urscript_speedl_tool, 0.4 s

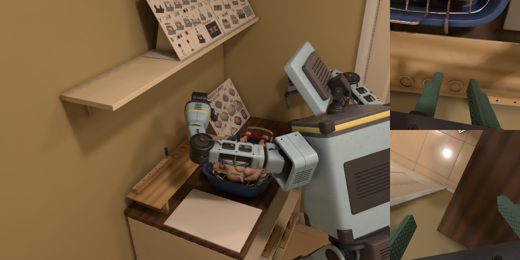R 534 870 1764, 19 96 -22, -98 16 -15, 110. L -50 858 1458, -13 99 11, -60 1 -80, 34. Base. Camera 1097, -3 49 87, 100 7 0

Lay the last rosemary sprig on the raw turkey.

speedl(in_tool([0.000, 0.000, 0.000, 0.00, 0.00, 0.00]), a=5) # right
rq_move(0) # right
speedl(in_tool([-0.171, 0.138, 0.042, -0.01, 0.10, -0.21]), a=5) # left
rq_move(175) # left
set_base([0.000, 0.000, 0.000])
